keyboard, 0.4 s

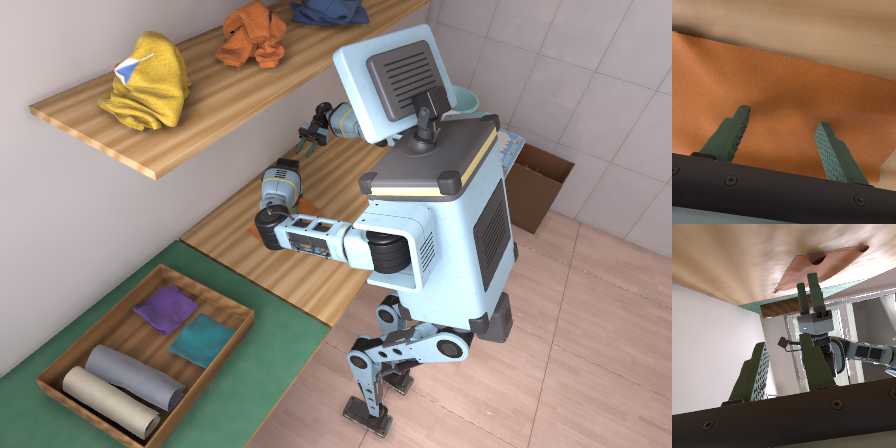R -18 1029 1431, -38 31 -88, 92 0 -39, 33. L -61 1129 1179, 0 100 -2, 64 1 77, 69. Base. Camera 1149, 7 69 72, 99 -10 0

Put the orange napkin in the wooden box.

L> f9
